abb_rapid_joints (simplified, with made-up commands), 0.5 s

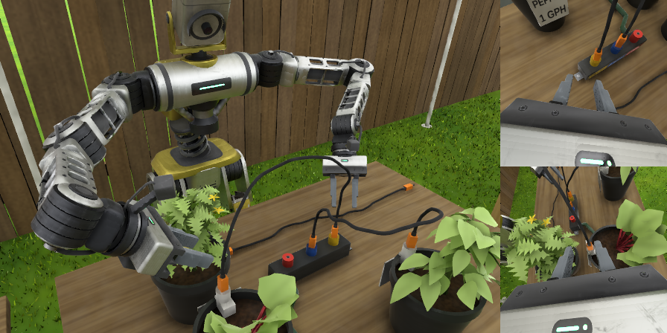R joints 88 34 -65 33 118 -104 -85, 577 -258 269, -6 74 -67, 100 6 -3, 40. L joints 75 70 -93 123 57 -39 20, 456 196 113, 54 -40 -74, -68 -73 -11, 40. Torso joints 429. Base. Camera 982 -401 668, -74 44 -51, 52 86 -1
T_ROB_R: MoveAbsJ [88.0,34.0,-65.2,32.7,117.6,-103.7,-85.0], v10, fine, tool0;
T_ROB_R: g_MoveTo 39.7;
T_ROB_L: MoveAbsJ [75.2,70.3,-93.5,123.3,56.8,-39.3,19.8], v10, fine, tool0;
T_ROB_L: g_MoveTo 39.7;
Set_torso [429.0];
Set_base [0.0,0.0,0.0];

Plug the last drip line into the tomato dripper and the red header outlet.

T_ROB_R: MoveAbsJ [101.1,34.3,-75.9,65.0,110.5,-104.4,-53.0], v300, fine, tool0;
T_ROB_L: MoveAbsJ [83.5,75.7,-97.7,118.9,69.0,-59.2,-11.4], v300, fine, tool0;
Set_torso [428.0];
Set_base [0.1,0.0,0.0];
